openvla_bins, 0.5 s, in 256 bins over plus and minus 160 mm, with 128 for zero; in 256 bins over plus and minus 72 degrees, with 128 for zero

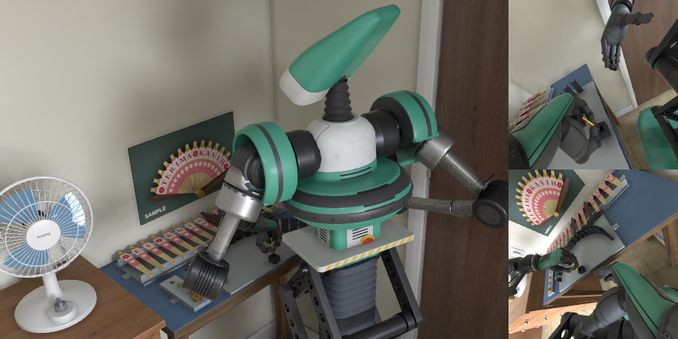R 230 196 1705, -77 49 -40, -36 18 91, 96, tips 15 -12 123, 21 106 124, 4 106 125, -13 107 122, -28 104 102. L 59 254 1768, 22 90 37, -69 41 -59, 0, tips 17 -35 106, 20 -51 108, 6 -43 69, -10 -41 62, -22 -40 56. Base. Camera 1015, -6 -91 -42

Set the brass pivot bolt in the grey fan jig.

128 128 128 128 128 128 255 128 128 128 128 128 128 128 128 128 128 128 128 128 128 128 130 133 129 126 132 133 0 128 128 128 128 128 128 128 128 128 128 128 128 128 128 128 128 128 128
